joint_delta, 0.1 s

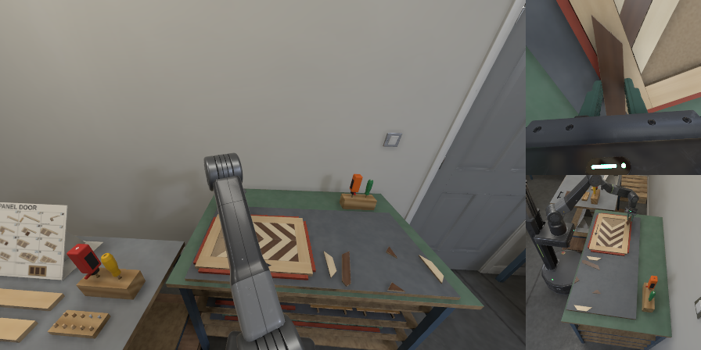R joints -26 61 51 -1 69 136, 688 235 878, 0 -2 -100, -95 33 0, 30. Torso joints 448. Base. Camera -76 8 1517, 88 6 -47, 7 -100 0

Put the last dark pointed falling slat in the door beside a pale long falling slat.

R488444623499442638470 B500500500
